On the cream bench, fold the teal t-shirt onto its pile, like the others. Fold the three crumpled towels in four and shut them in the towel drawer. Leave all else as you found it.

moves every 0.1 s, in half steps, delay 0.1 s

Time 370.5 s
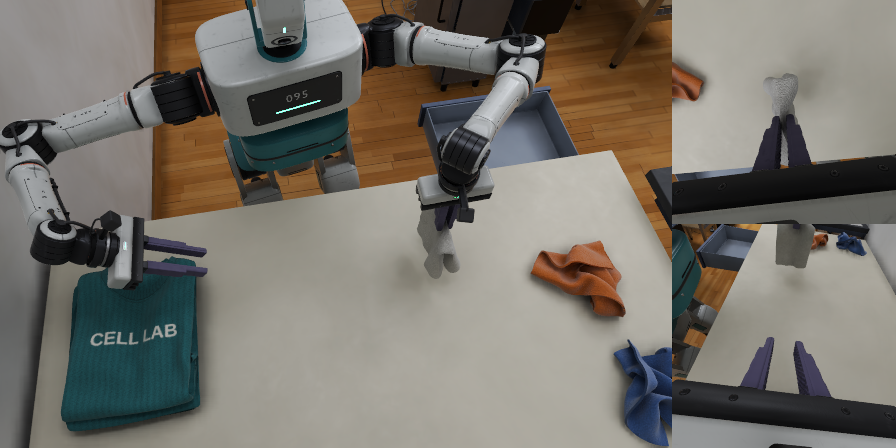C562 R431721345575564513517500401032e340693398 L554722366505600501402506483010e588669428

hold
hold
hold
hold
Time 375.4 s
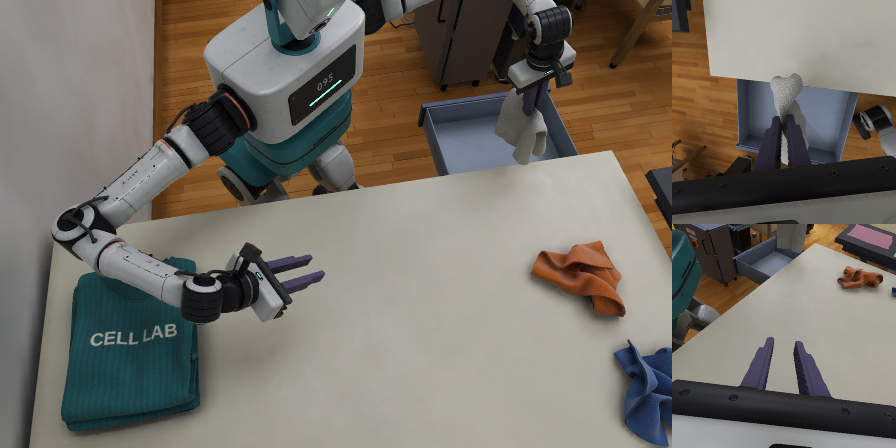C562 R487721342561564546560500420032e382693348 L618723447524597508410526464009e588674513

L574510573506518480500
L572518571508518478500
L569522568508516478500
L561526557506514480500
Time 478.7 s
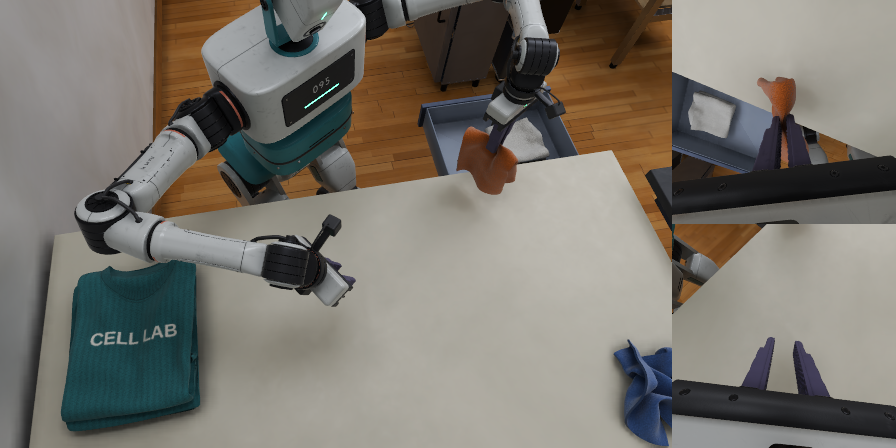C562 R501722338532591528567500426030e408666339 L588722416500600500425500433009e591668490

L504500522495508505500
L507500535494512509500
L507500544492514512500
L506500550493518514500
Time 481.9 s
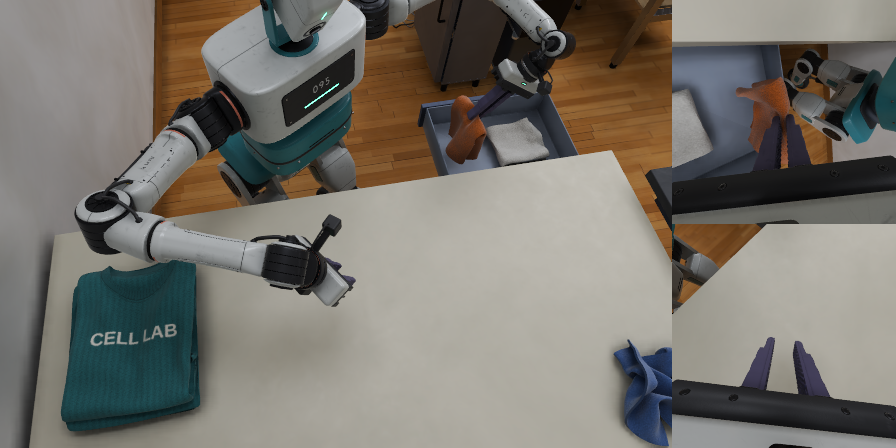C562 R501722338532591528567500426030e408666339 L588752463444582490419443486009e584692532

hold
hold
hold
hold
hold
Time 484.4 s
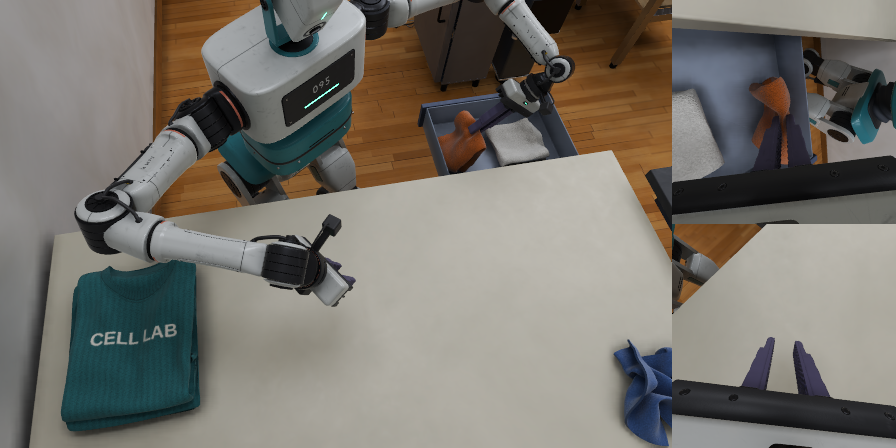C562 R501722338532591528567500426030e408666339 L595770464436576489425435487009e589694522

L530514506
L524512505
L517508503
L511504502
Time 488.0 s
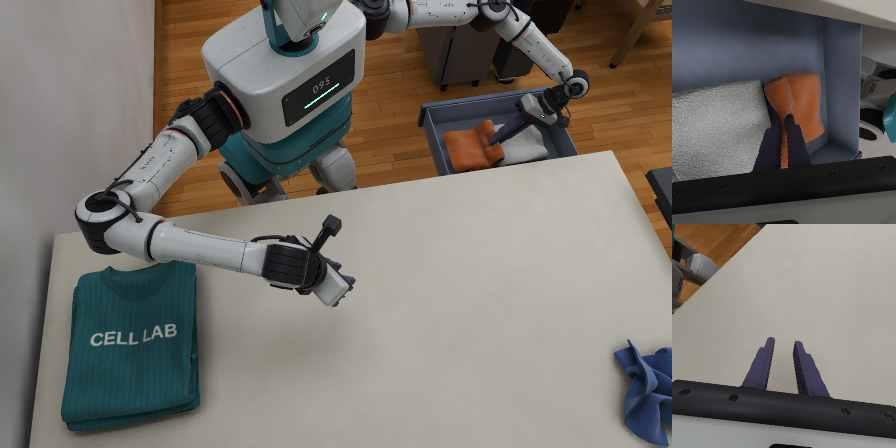C562 R501722338532591528567500426030e408666339 L611783467439579490422438486009e592700510

L476436495500500498500
L473436495500500498500e488466543
L469436496501500496500
L466438495501500496500
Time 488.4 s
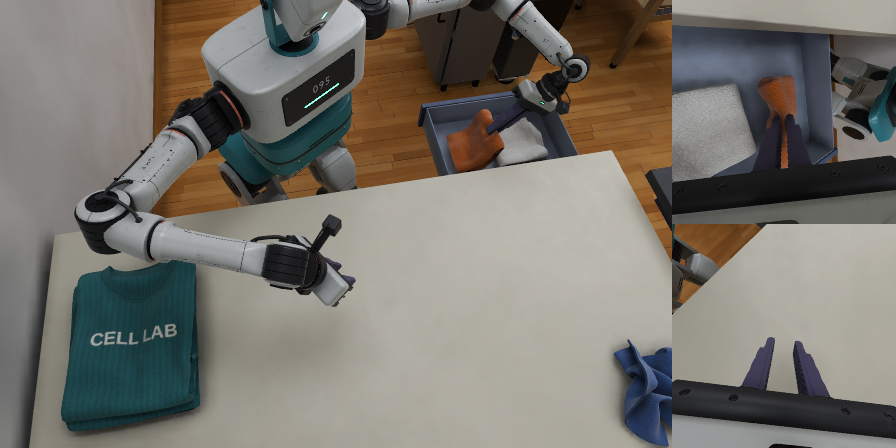C562 R501722338532591528567500426030e408665339 L604767466443581490420442486009e589693521

L464440495501500496500
L464440493501500496500
L464440493501500496500
L464434493501502494500
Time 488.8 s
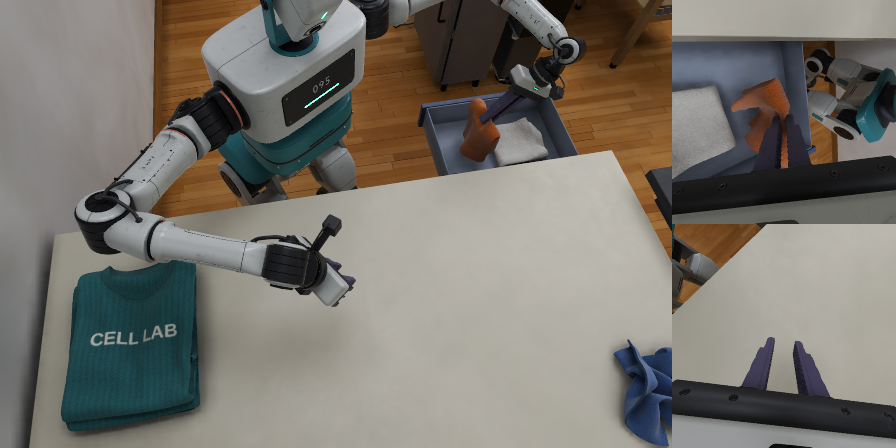C562 R501722338532591528567500426030e408665339 L597755465446584490418445486009e585691529

L462432493501502494500
L460432494503500493500
L460438494503500493500
L458452492501500494500
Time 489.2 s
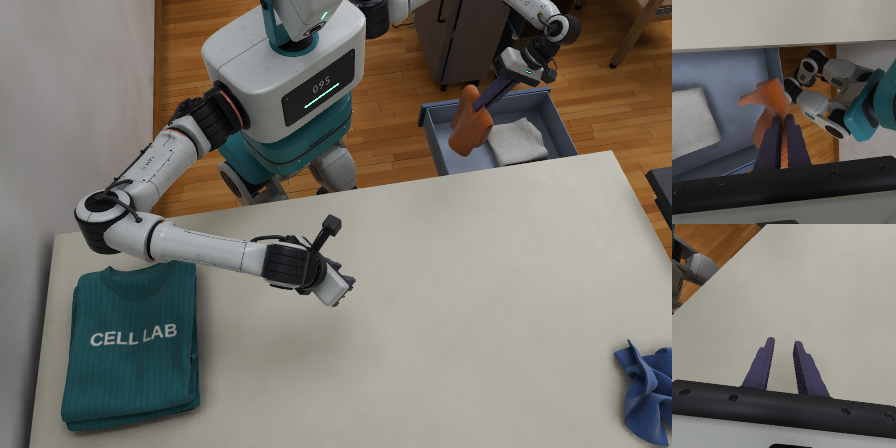C562 R501722338532591528567500426030e408665339 L588741463451587492414451485009e583689533

L453466491501500496500
L443482491501500496500
L434494489501500496500
L428498486
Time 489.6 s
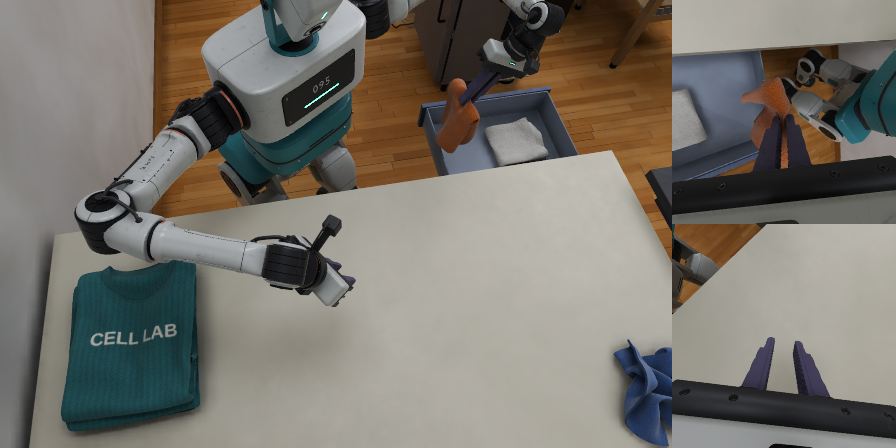C562 R501722338532591528567500426030e408665339 L575736461455589493412455485009e581689536

L428500486500500498500
L439506490
L454514493498500502500
L466534495497500507500
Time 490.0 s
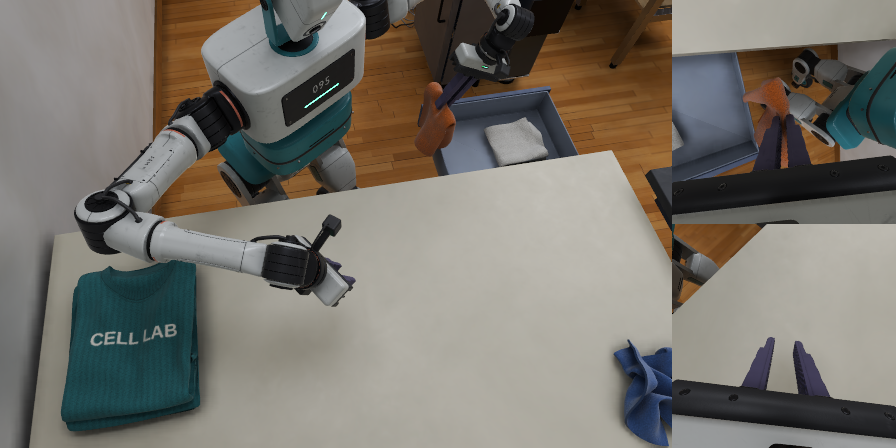C562 R501722338532591528567500426030e408665339 L562738459456589492412455485009e580690537

L476552495498500509500
L487554497499500506500
L494544499499500504500
L498524500
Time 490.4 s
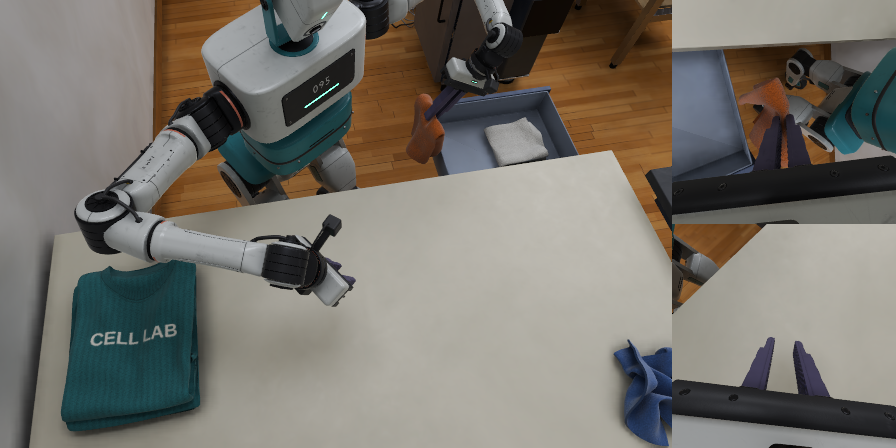C562 R501722338532591528567500426030e408665339 L558749458451587492415450485009e580691538

L500506500
hold
hold
hold
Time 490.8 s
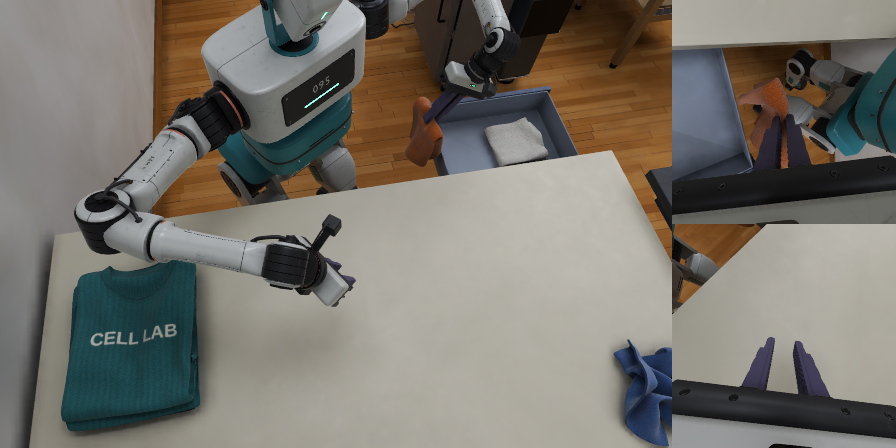C562 R501722338532591528567500426030e408665339 L558749458451587491415450485009e579691538

hold
hold
hold
hold
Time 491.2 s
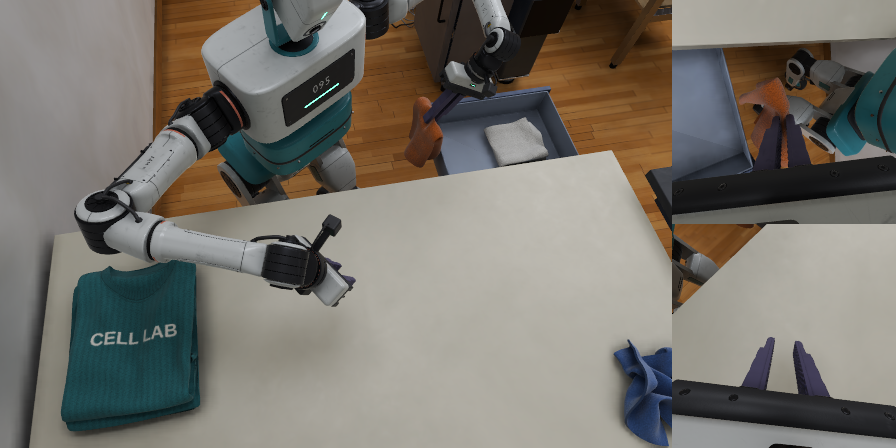C562 R501722338532591528567500426030e408665339 L558749458451587491415450485009e579691538

hold
hold
hold
hold
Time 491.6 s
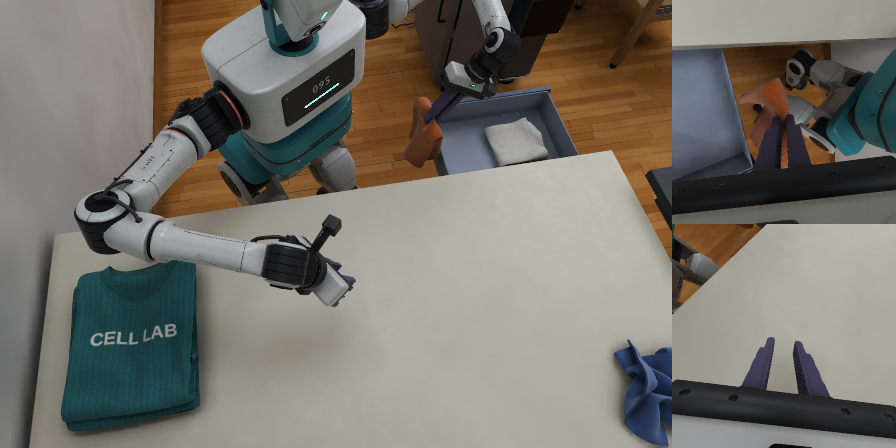C562 R501722338532591528567500426030e408665339 L558749458451587491415450486009e579691538

hold
hold
hold
hold
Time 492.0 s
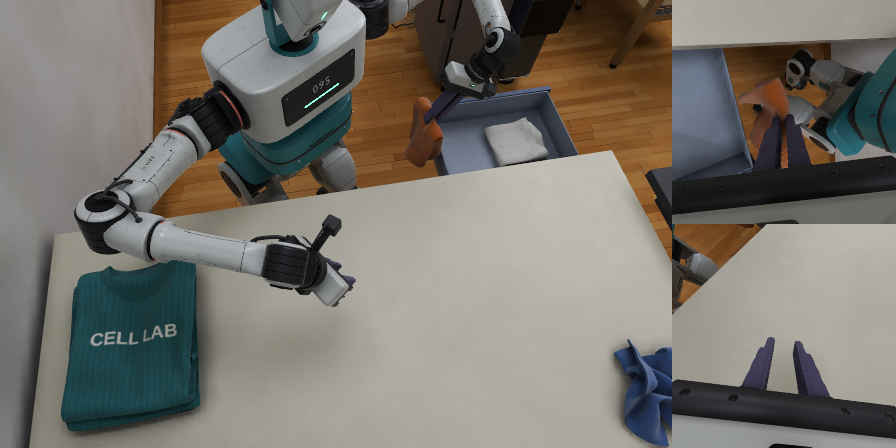C562 R501722338532591528567500426030e408665339 L558749458451587491415450486009e579691538

hold
hold
hold
hold
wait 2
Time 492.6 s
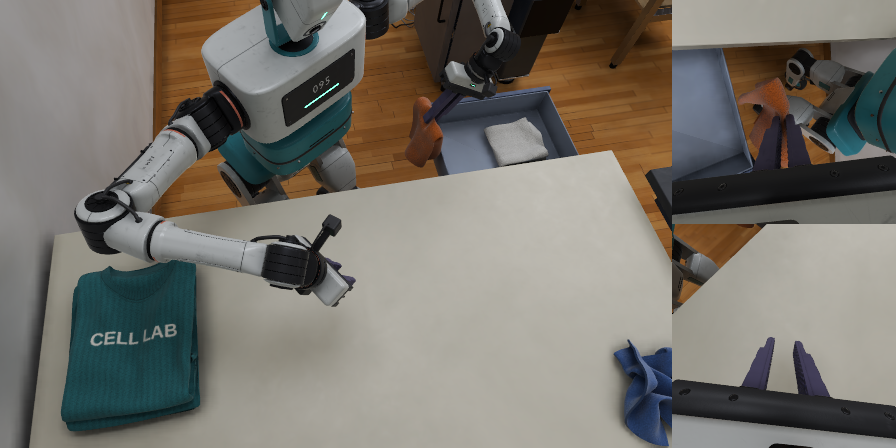C562 R501722338532591528567500426030e408665339 L558749458451587491415450486009e579691538

hold
hold
L504508501500500502500
L511516502501500504500
L517522503499500504500
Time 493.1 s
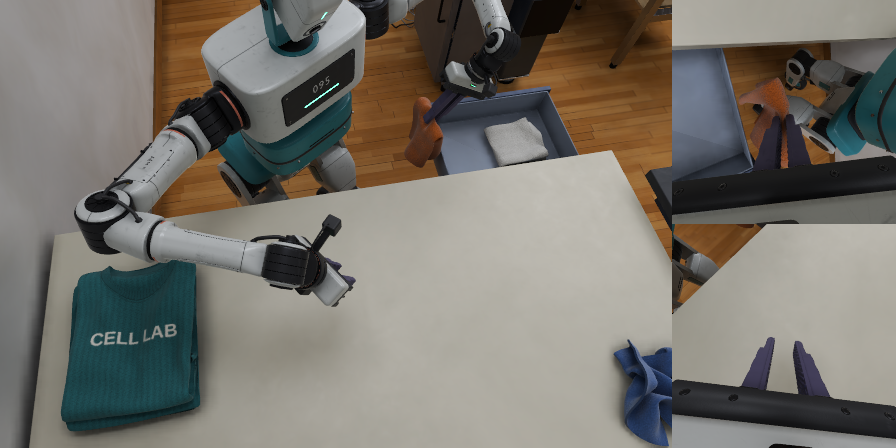C562 R501722338532591528567500426030e408665339 L559751458450586492415449485009e580691538

L521524502497500505500
L526524505499500506500
L532522506499500506500
L536518505499500506500
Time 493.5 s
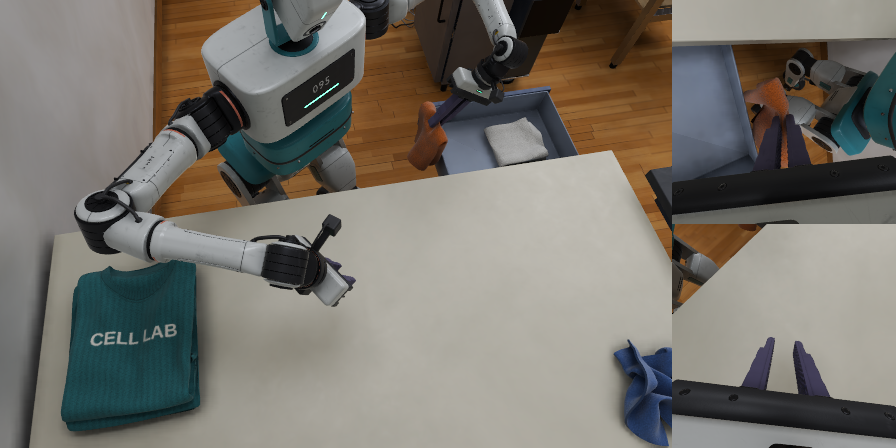C562 R501722338532591528567500426030e408665339 L564756459446584491417445486009e580692537

L536514505499500506500
L538514507499500506500
L540514508497500507500
L540514508497500507500
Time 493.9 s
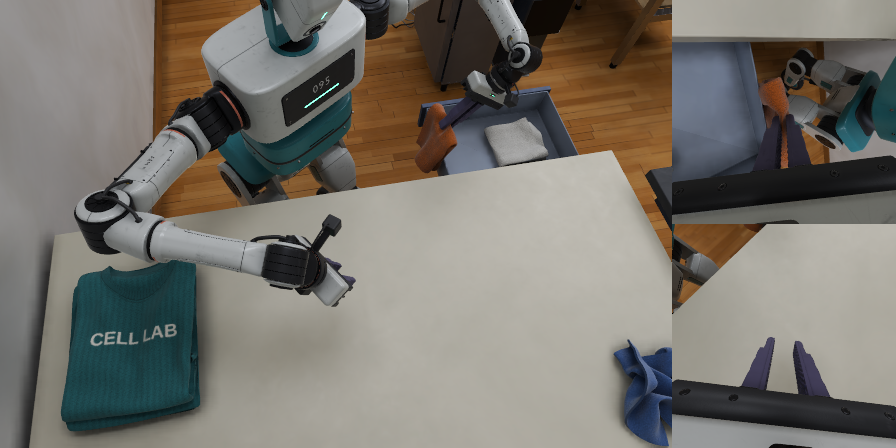C562 R501722338532591528567500426030e408665339 L574760461441580490421440487009e582692535

Re500502500 L538514507499500506500e513496481
L538518507501500504500
L538518505498500502500
L534522507499500504500
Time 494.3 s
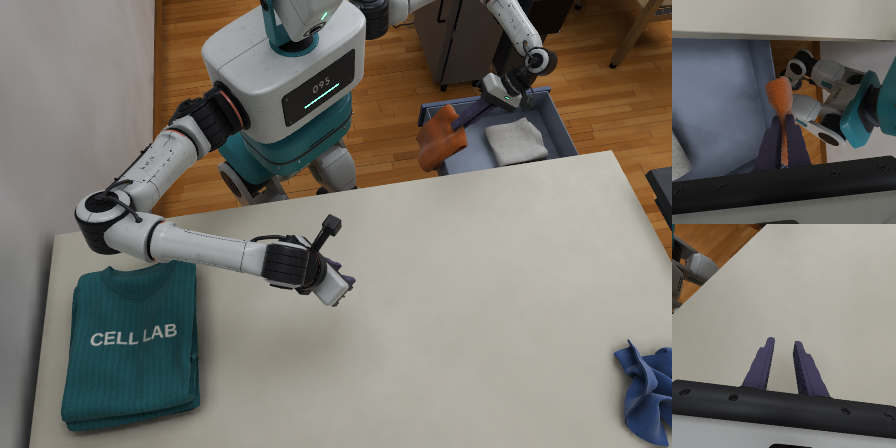C562 R501722338532591528567500426030e408666339 L581763462439578489423438487009e584692531

R500500500 L536522507
L536524505500500502500
L536524505500500502500
L534524507500500502500
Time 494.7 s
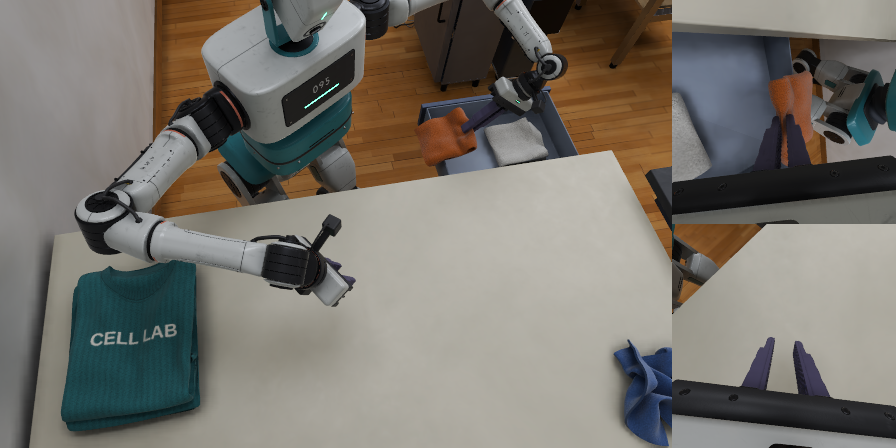C562 R501722338532591528567500426030e408666339 L589768463436576489425436487009e587693525

L534524505500500502500
L534526505
L534526505
L532526506
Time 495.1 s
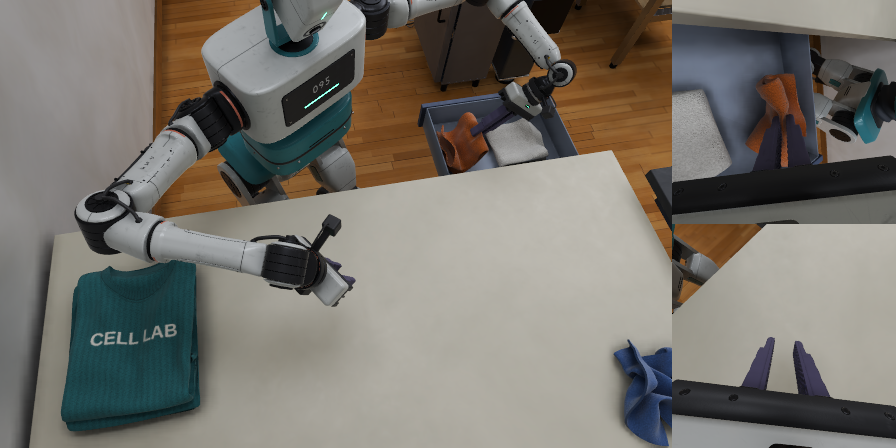C562 R501722338532591528567500426030e408666339 L597773465435576489425435487009e590695519

L527524505
L521518504
L515514503
L509508502
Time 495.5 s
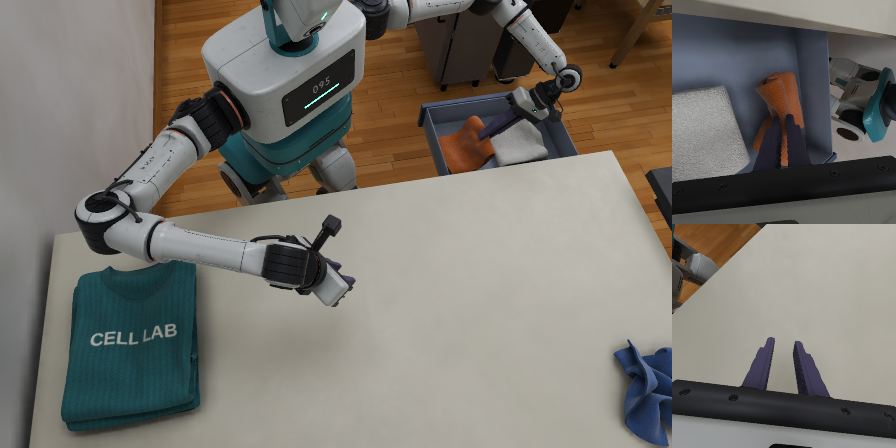C562 R501722338532591528567500426030e408666339 L602778466436576489425435487009e591697515

hold
hold
L500498500
hold
L500500500498500502500
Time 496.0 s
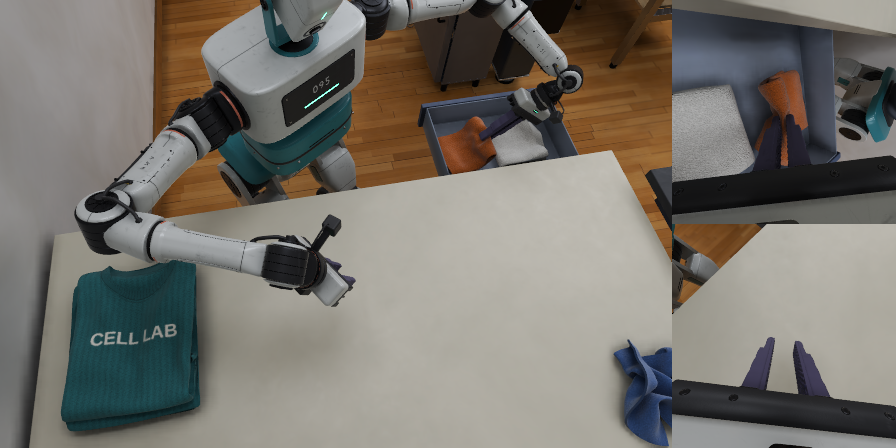C562 R501722338532591528567500426030e408666339 L603779466436576489425435487009e591697514

hold
L498494498
L494480499502500498500
L487466498
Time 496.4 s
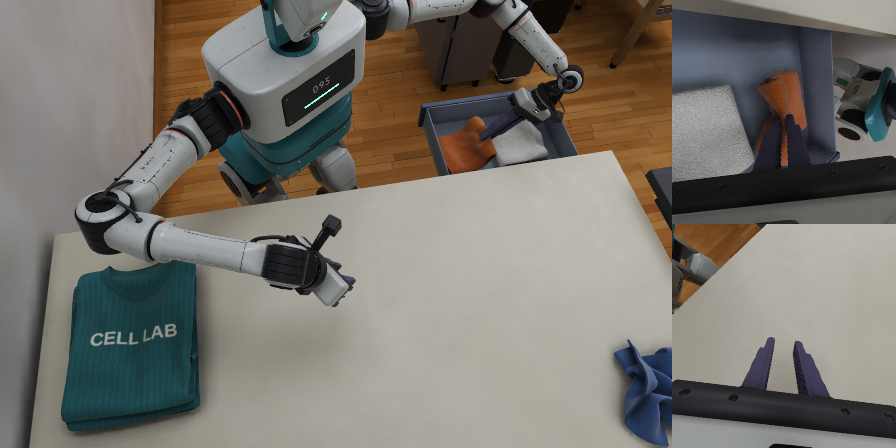C562 R501722338532591528567500426030e408666339 L603778466435576489425435487009e591697516

L483454497499500496500
L479446496501500496500
L474440495501500496500
L471438496501500496500
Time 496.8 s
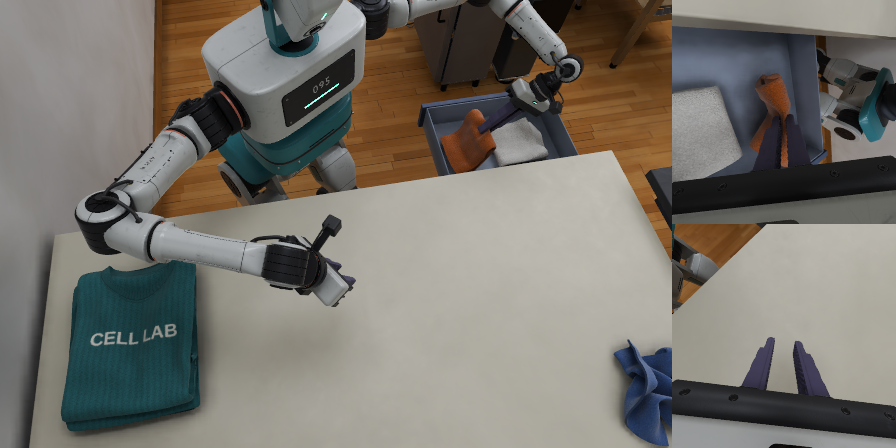C562 R501722338532591528567500426030e408666339 L599767465439579489423438487009e588693524

L469436496501500496500
L468436494501500494500
L466432493501500494500
L464430493503500493500
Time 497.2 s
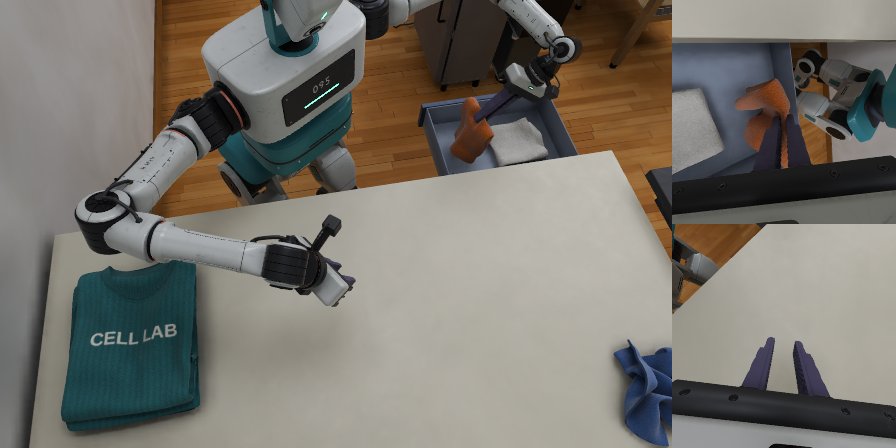C562 R501722338532591528567500426030e408666339 L592753464443582490419442486009e584691531

L462434495503500493500
L460446494503500493500
L458460492501500494500
L451474491501500494500
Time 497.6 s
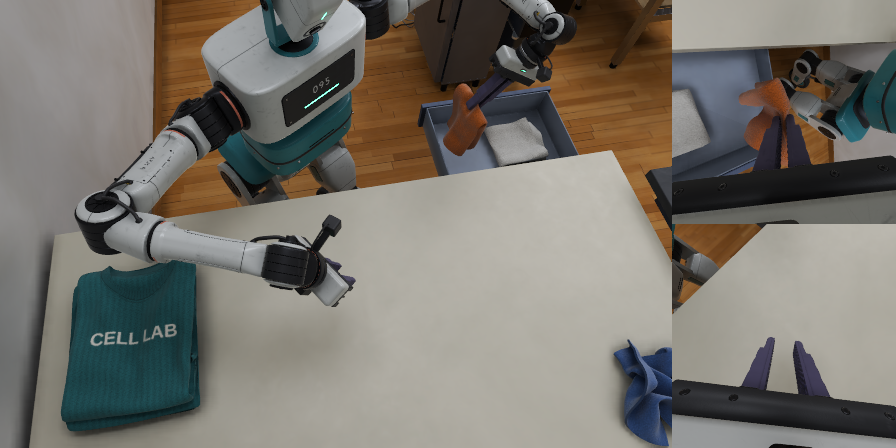C562 R501722338532591528567500426030e408666339 L582739462449586491416448485009e582690535

L441490490501500496500
L430500488501502496500
L426504486
L432506487500500498500
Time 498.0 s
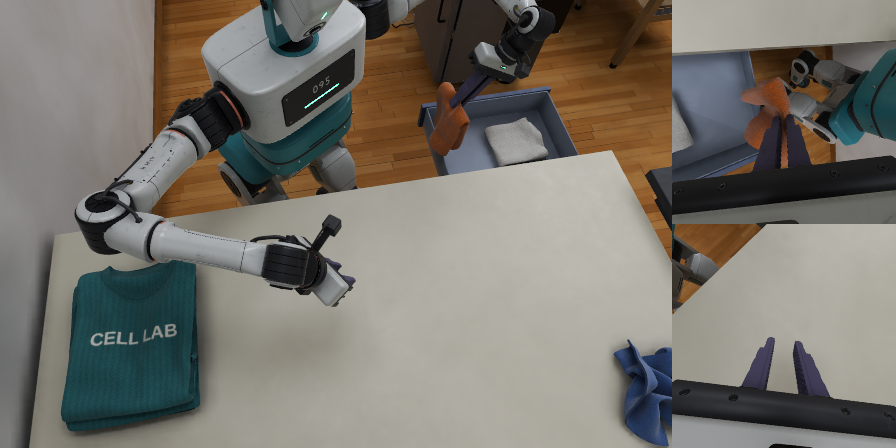C562 R501722338532591528567500426030e408666339 L567738460452588492414452485009e580690537

L449512490
L464528493499500504500
L474552495498500509500
L483568497498498509500
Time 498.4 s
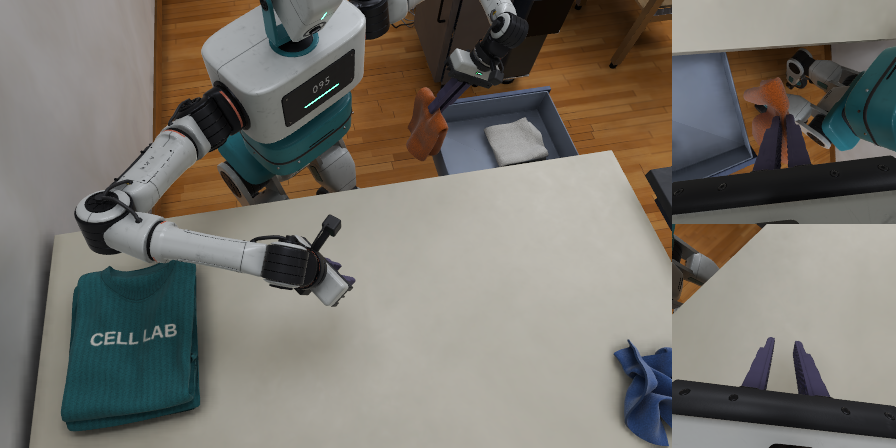C562 R501722338532591528567500426030e408666339 L558743458451587492414450486009e580691537

L490576500497498507500
L496572499497500507500
L504562499498500509500
L508550500498500509500
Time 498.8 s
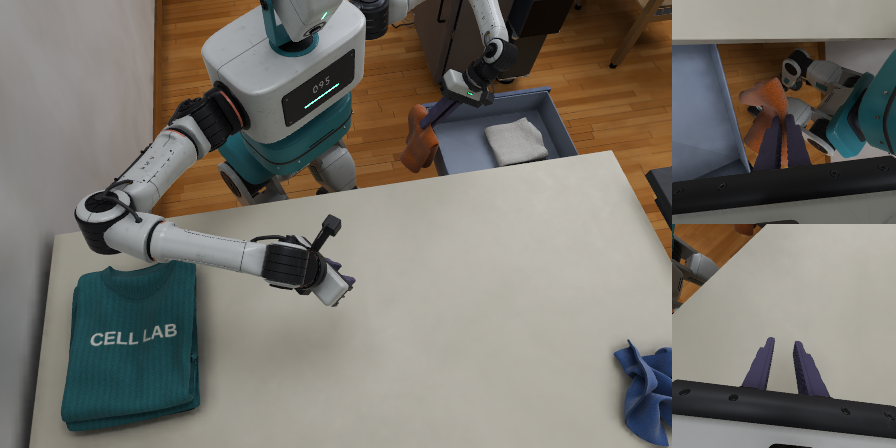C562 R501722338532591528567500426030e408666339 L557760458444583491419444486009e580693537

L509538502499500506500
Re502500500 L511526502499500504500e505496493
L513516502499500504500
L519510502499500504500
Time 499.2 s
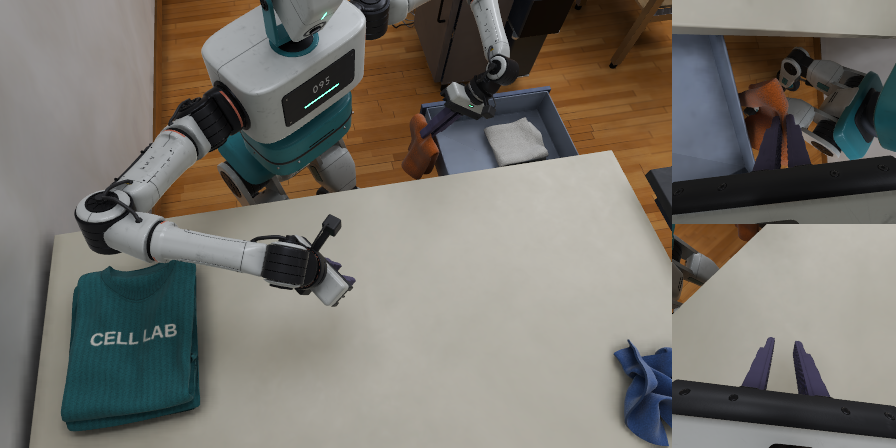C562 R501722338532591528567500426030e408666339 L559766458441580490421440487009e581693535

L524512505499500506500
L529512504500500508500
L534510505500500508500
L536510507499500506500
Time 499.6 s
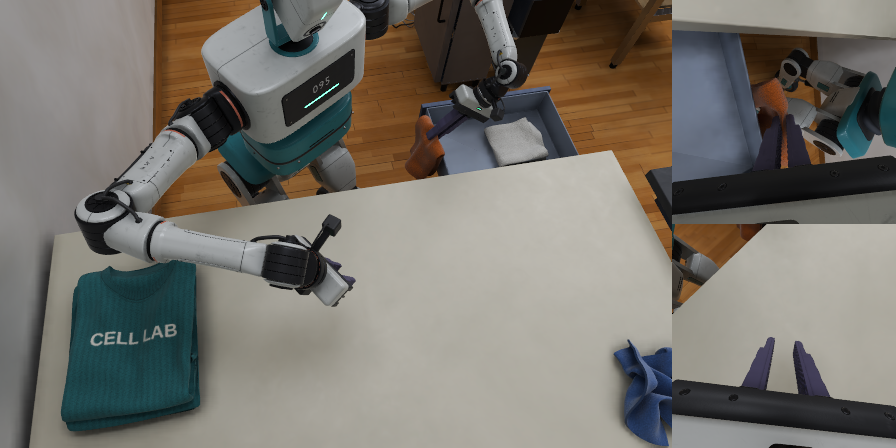C562 R501722338532591528567500426030e408666339 L565769459437577490424436487009e583693533

L538508507499500504500
L538508507
L538508507498500502500
L536512507
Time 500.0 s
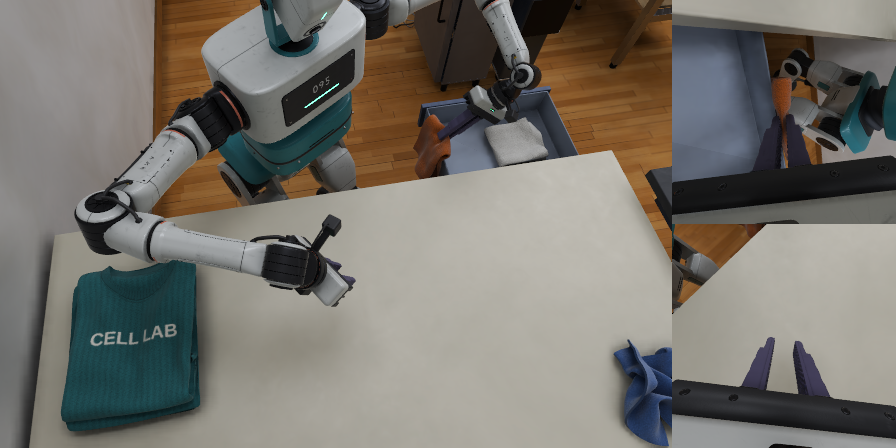C562 R501722338532591528567500426030e408666339 L574771461434575489426433488009e585693530

L536518507500500500500
L534522505
L532526506
L532528506
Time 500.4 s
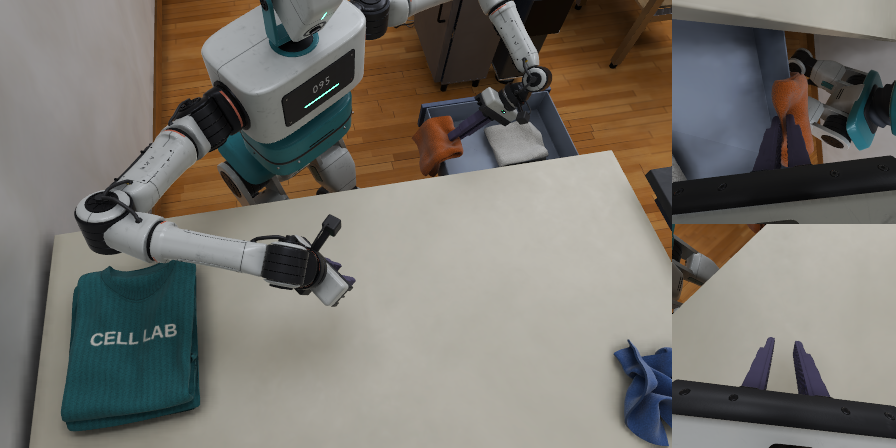C562 R501722338532591528567500426030e408666339 L581775462434574489427433488009e587694526

L532526506
L532524506e513498475
L532524506e511502473
L533522503
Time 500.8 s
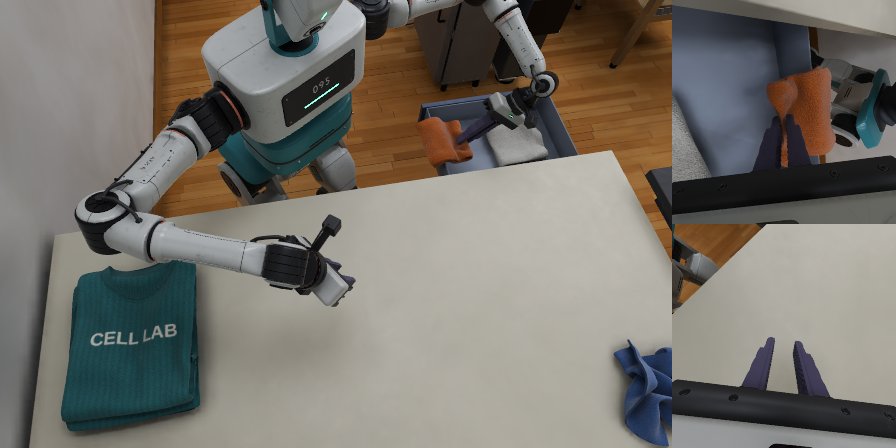C562 R501722338532591528567500426030e408666339 L589781463434574489427433488009e589695520

L530522506
L527518505
L519512502
L511508502
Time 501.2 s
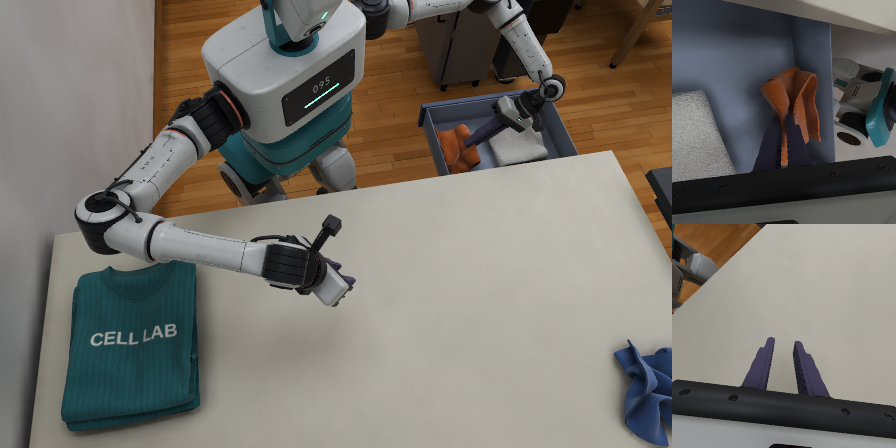C562 R501722338532591528567500426030e408666339 L594785464434575489427433488009e591697516

L504502501
L502500500
hold
L500500500
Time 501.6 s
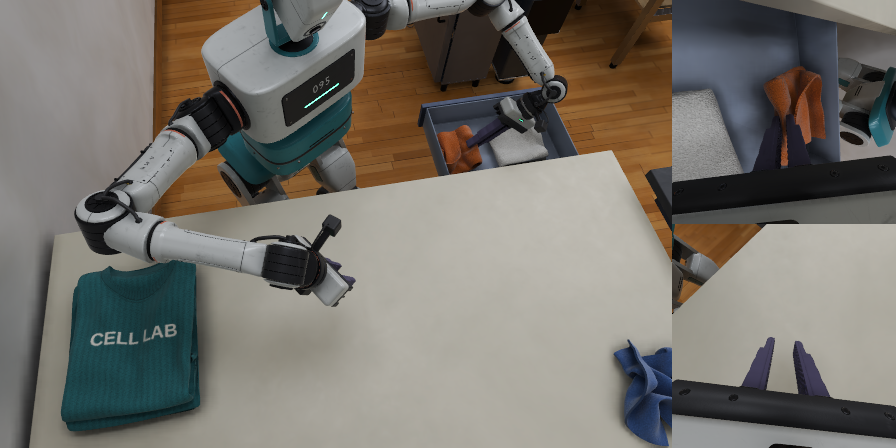C562 R501722338532591528567500426030e408666339 L595786464434575489426433488009e591698515

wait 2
L507498503
L515494503
L525492503
L534490505
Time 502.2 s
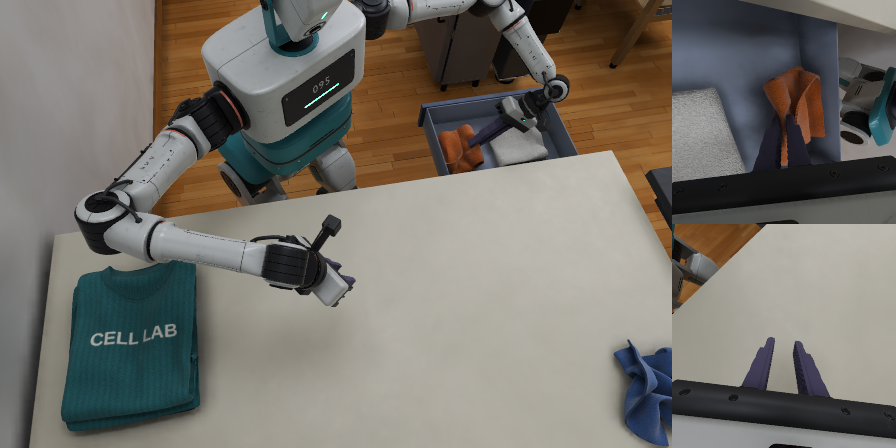C562 R501722338532591528567500426030e408666339 L598785465434575489426433488009e591698514

L538490507502500498500
L538492507501500496500
L538492507501500496500
L538494507501500496500
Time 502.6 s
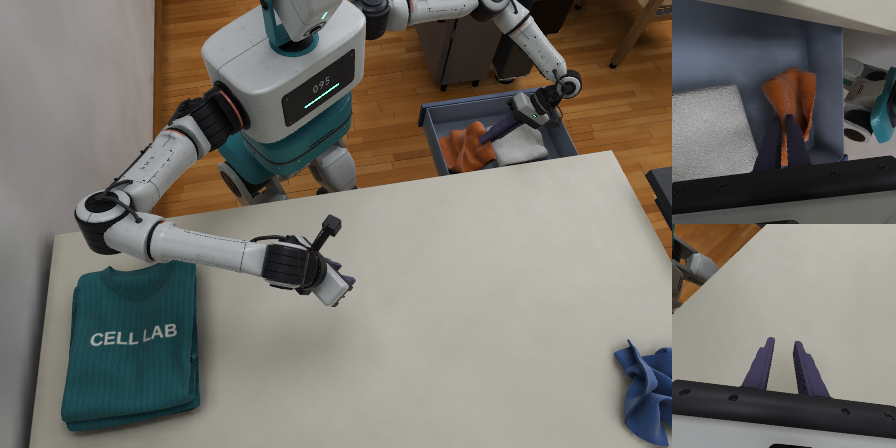C562 R501722338532591528567500426030e408666339 L606783466436576489425435487009e593698510

L530496506501500496500
L521498504
hold
hold
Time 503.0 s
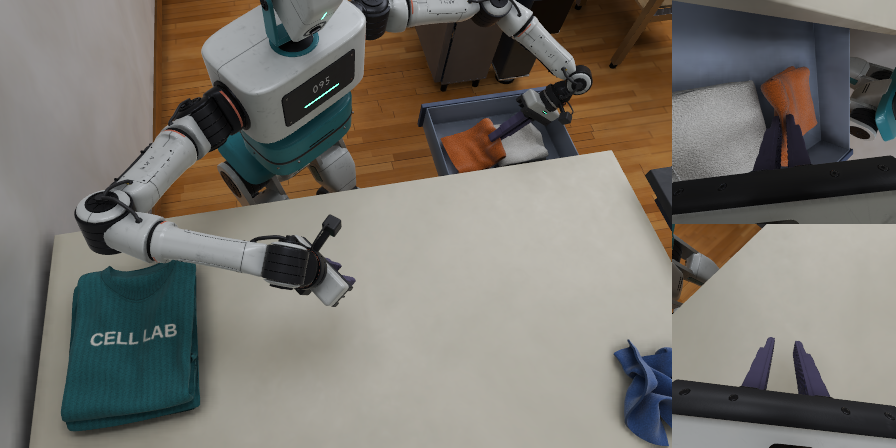C562 R501722338532591528567500426030e408666339 L612782467438577489424437487009e593699506

L500500500
hold
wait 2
L500504500
L500508500
